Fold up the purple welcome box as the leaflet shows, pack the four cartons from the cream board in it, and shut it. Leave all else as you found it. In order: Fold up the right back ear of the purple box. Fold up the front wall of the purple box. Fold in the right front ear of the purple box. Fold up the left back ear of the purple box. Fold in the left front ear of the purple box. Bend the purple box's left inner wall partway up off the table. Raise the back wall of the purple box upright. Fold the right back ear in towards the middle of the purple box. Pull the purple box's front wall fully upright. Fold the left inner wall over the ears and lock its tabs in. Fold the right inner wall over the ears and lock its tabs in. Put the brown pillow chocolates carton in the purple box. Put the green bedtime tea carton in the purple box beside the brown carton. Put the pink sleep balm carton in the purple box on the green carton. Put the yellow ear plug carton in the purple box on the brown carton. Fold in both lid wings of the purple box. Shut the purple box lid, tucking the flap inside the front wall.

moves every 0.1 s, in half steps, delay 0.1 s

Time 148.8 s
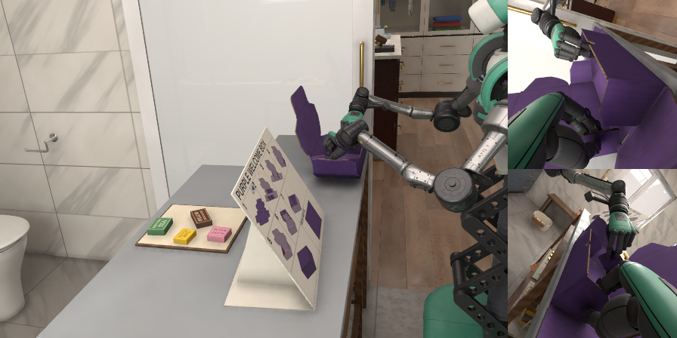C523 R580656665478592468469463412000t514540623i522551625m507552626r490543556l478542550e672640686 L550650617447579530467514407000t513460623i524448625m507448624r490459557l478459552e615636517

R498508501499498496500 L506526498i496515493m497512494r500499499
R496508501496494487500
R494508500491490478500 L498518501
R492510501489488472500t507522490m497481487 Lt508472487i492514493m501513493
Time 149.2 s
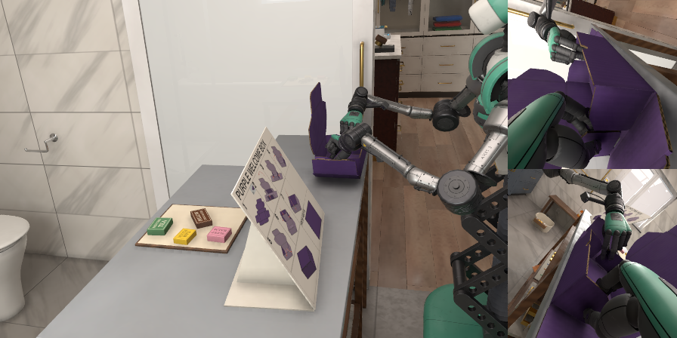C523 R580656665487593465470463412000t513540623i522551625m507552626r490543556l478542550e668638686 L552652616447579530467514407000t512461623i528450624m503448624r490458556l478458551e616636516

R492510501489488472500
R491510499489488472500 Lt509472487i492515492r499499500
R491510499491490473500
R493510498494494481500m498483489
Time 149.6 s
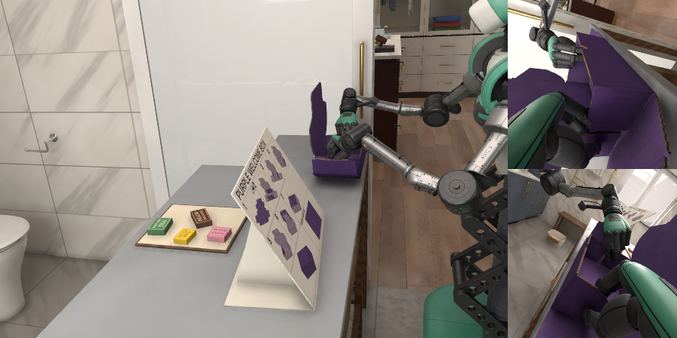C523 R580656665508591459470463412000t514539623i522551625m506551625r490543556l478542550e658632685 L552652616447579530467514407000t512460623i523449625m504448624r490457556l478458551e616636516

hold
Lt511472487i498515492
hold
Rt505517494i499488495m499488493 L494514500
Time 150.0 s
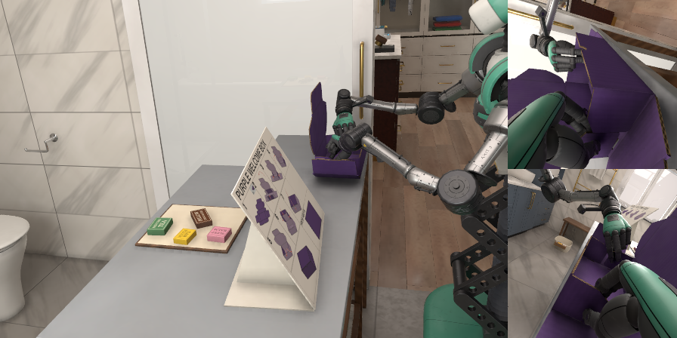C523 R580656665510590458469463412000t514539623i522551625m506551624r490543556l478542550e657631685 L552652616447579530467514407000t511460623i517448624m504448624r489457556l478458551e616636516

R500508500t501505499i500496499m500496498 L494518500i503514494
R503506501500500500500t500499500i499501500m501500500 L496520499
R504500501508504510500t500499500m502501500 L495522497
R504494499515506520500t501498500i499501500m501502500 L496522499t508473487i493517491
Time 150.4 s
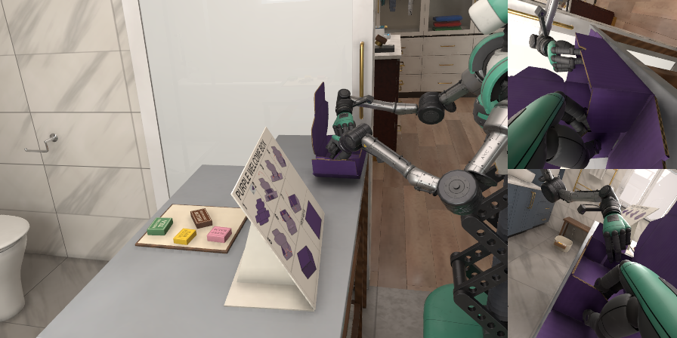C523 R580656665509591460470464412000t513538623i522553626m506552625r490543556l478542550e659632685 L552653616447579531467514407000t514460623i527449625m504448624r489457556l478458551e616637516

R504486499521508527500t500498500i500502500 L497524499
R500480500522508529500t501493500i500508499m501508499r500499502l500499501 L499528498i492518491
R492474502522508529500t501486501i501517501m500514500r500498504l500498505 L499530498
R486472509519508527500t501485501i501513500m500517500r500499503l500499504 L499532498t505473487i496513494
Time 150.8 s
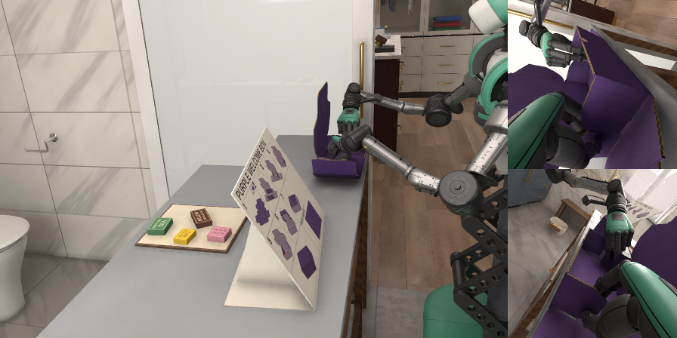C523 R580652665489596474471472408009t514533623i521557625m507558625r490542557l478541551e667636688 L553653616446579531467514407000t513460623i523449625m504448624r489457556l478458551e617637515

R483474514519508527500t501490501i502511500r500499506l501499506 L499534498
R484482522519508527500t500496500i501505499l501499504 L499536498
R487498532519506527500r500500504l501499504
R487514538516506524500r500500502l500500502
